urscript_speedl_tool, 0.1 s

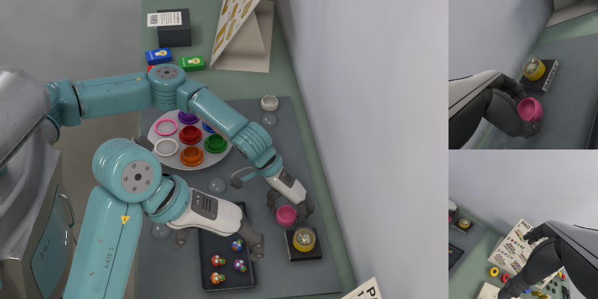R -14 666 394, 0 100 0, 100 0 -7, 96, tips 15 -12 123, 21 106 124, 4 106 125. L 147 1015 691, 0 100 0, -92 0 40, 51, tips 15 -14 125, 21 -79 125, 4 -79 125. Base. Camera 1896, 0 75 66, 100 0 0

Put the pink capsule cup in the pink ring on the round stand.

speedl(in_tool([0.000, 0.000, 0.000, 0.00, 0.00, 0.00]), a=5) # right
rq_move(0) # right
set_thumb([0.000, 0.000, 0.000]) # right
set_index([0.000, 0.000, 0.000]) # right
set_middle([0.000, 0.000, 0.000]) # right
speedl(in_tool([0.000, 0.000, 0.000, 0.00, 0.00, 0.00]), a=5) # left
rq_move(128) # left
set_thumb([0.001, -0.013, 0.001]) # left
set_index([0.000, 0.030, 0.000]) # left
set_middle([0.000, 0.027, 0.000]) # left
set_base([0.000, 0.000, 0.00])
